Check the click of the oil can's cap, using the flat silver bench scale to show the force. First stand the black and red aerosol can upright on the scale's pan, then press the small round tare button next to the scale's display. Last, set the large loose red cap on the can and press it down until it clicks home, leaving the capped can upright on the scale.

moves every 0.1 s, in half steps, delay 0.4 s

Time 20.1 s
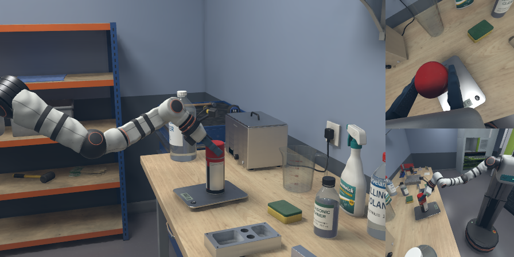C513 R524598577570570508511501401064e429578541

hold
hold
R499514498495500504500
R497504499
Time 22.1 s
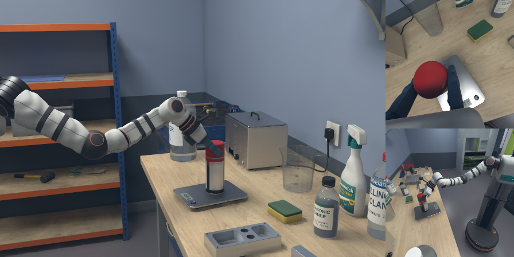C513 R524598577570571507511500401064e429578541

hold
hold
R496498499500500500500
R497500499500500500508
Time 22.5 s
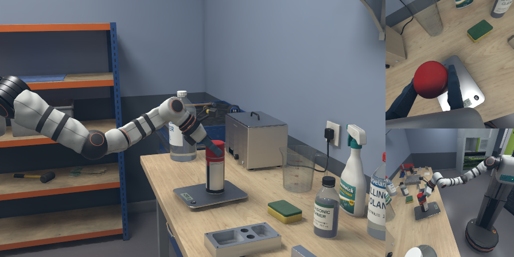C513 R524598577570571507511500401064e429578541

R495498491
R489488485500500500505
R477462488
R466438492500500500503
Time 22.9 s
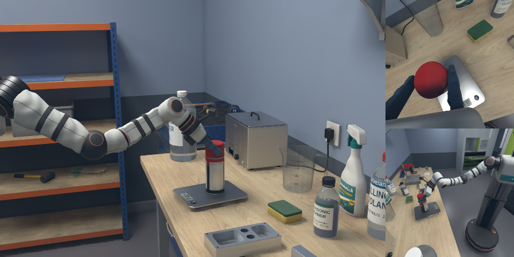C513 R524598577570571508511500401080e429578541

R458420495
R454414494
R458420495
R465434497
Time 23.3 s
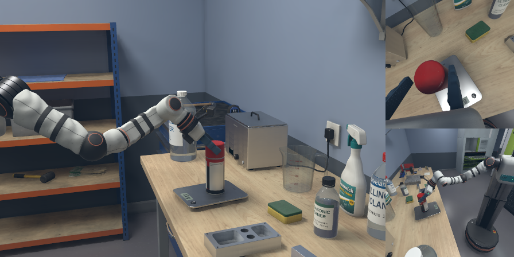C513 R523596575570571508511500401093e429577535

R480462498
R493488498
hold
hold
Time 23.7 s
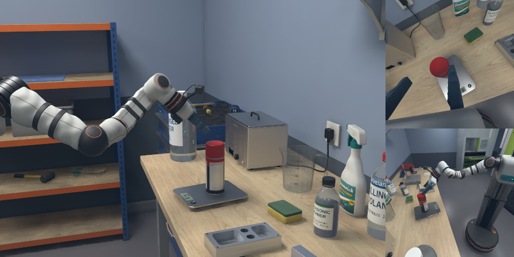C513 R513577574571570508511500401096e432570527

hold
hold
hold
hold
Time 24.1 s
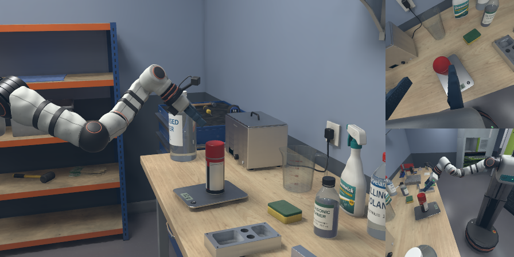C513 R511572574570571508511500401096e433568526

R499500503
hold
hold
hold
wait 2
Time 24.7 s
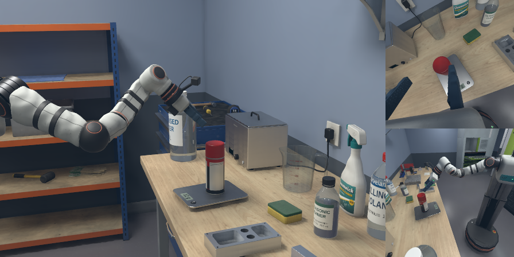C513 R511573574570571508511500401096e433568526

hold
hold
hold
hold
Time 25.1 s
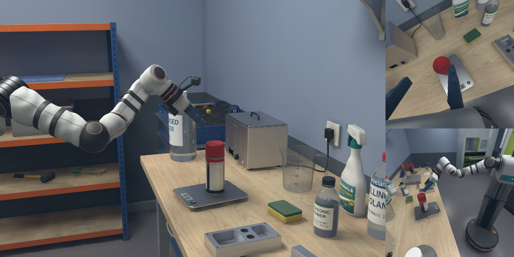C513 R511573574570571508511500401096e433568526

hold
hold
hold
hold
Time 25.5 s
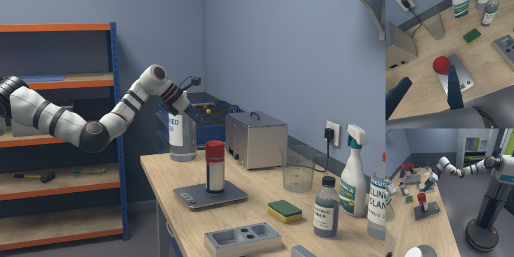C513 R511573574570571508511500401096e433568526

done
